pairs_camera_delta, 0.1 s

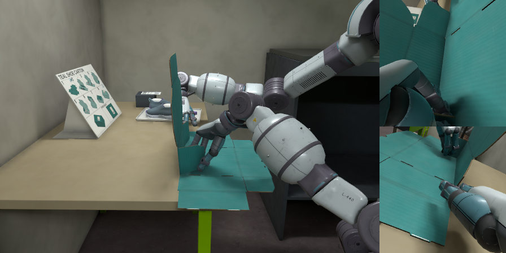R -12 32 1421, 12 97 19, -14 21 -97, 35, tips 72 128 92, 37 177 119, 7 190 126. L 29 121 1019, -39 92 4, 56 27 -79, 0, tips 22 -46 153, 31 -61 152, 7 -66 154. Base. Camera 1217, 1 -96 -29

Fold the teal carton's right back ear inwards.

R: position x=+32 y=+3 z=-9 rotation rx=-0.5 ry=+2.6 rz=+0.4 grip=+1 thumb thumb_x=+1 thumb_y=+0 thumb_z=+0 index index_x=+0 index_y=+0 index_z=+0 | L: position x=+1 y=+18 z=+6 rotation rx=-0.7 ry=+0.6 rz=-0.5 thumb thumb_x=+4 thumb_y=-36 thumb_z=-16 index index_x=-3 index_y=+18 index_z=-9 middle middle_x=+0 middle_y=+12 middle_z=-7 | base forward=+0 left=+0 turn_left=+0.0
